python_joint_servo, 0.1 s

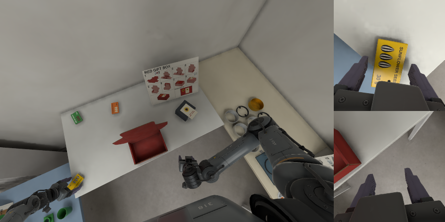R joints 37 37 -121 122 17 -90 116, 184 -128 152, 36 -13 -93, -34 -94 0, 61. L joints 17 66 -80 54 -18 22 34, 253 610 26, 17 -20 -97, -76 -65 0, 84. Torso joints 640. Base. Camera 213 -17 967, 35 -11 -93, -30 -95 0
right.servo_j([0.649, 0.643, -2.109, 2.135, 0.305, -1.563, 2.019])
right.gripper.move(0.061)
left.servo_j([0.305, 1.160, -1.399, 0.945, -0.323, 0.390, 0.594])
left.gripper.move(0.084)
torso.move(0.640)
base.move(0.000, 0.000, 0.000)

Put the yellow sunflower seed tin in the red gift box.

left.servo_j([0.303, 1.146, -1.399, 0.926, -0.319, 0.390, 0.593])
